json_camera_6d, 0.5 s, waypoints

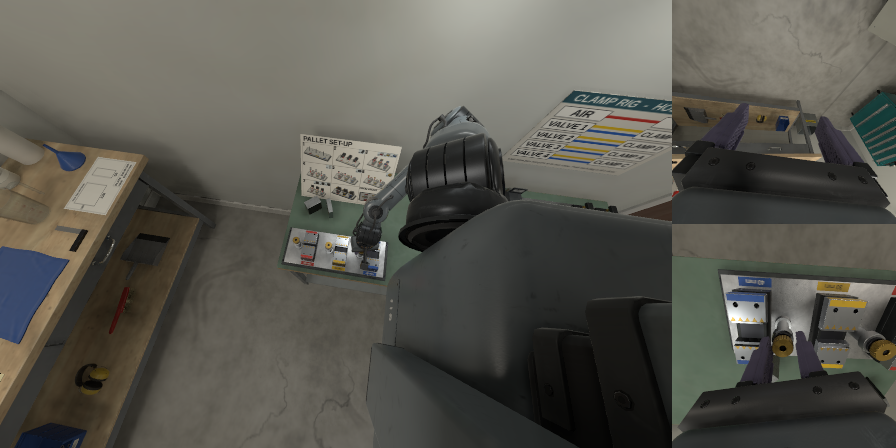R 102 105 895, 0 36 93, -100 7 -3, 34. L -247 662 486, -39 47 79, -3 85 -52, 94. Base. Head -80 69. Camera 997, 0 -36 -93
{"right": {"position": [0.102, 0.105, 0.895], "rotation": [0.081, 0.929, -0.361, -0.997, 0.075, -0.031], "gripper": 0.034}, "left": {"position": [-0.247, 0.662, 0.486], "rotation": [0.920, 0.231, 0.317, -0.034, 0.851, -0.523], "gripper": 0.094}, "base": [0.000, 0.000, 0.000], "head": [-1.397, 1.200]}

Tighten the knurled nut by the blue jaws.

{"right": {"position": [0.103, 0.105, 0.896], "rotation": [0.656, 0.703, -0.274, -0.755, 0.612, -0.237], "gripper": 0.034}, "left": {"position": [-0.247, 0.662, 0.486], "rotation": [0.922, 0.229, 0.311, -0.037, 0.855, -0.518], "gripper": 0.094}, "base": [0.000, 0.000, 0.000], "head": [-1.397, 1.200]}
